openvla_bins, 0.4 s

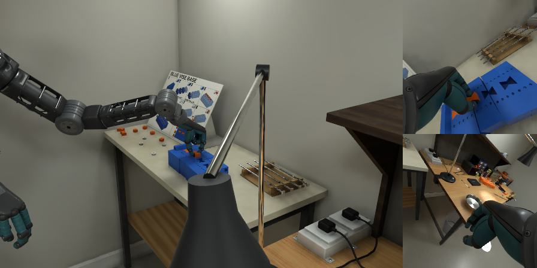R -392 218 767, 2 93 37, 90 14 -41, 18, tips 15 30 124, 23 63 126, 6 63 126, -10 41 66. L -21 64 1330, 0 94 35, -85 18 -49, 6, tips 15 -32 124, 15 -62 126, 6 -44 70, -10 -40 64. Base. Camera 595, 0 -94 -34

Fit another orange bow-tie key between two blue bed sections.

128 128 128 128 128 128 46 128 128 128 128 128 128 128 128 128 128 128 128 128 128 128 128 128 128 0 128 122 127 129 135 127 128 128 129 128 128 128 128 128 128
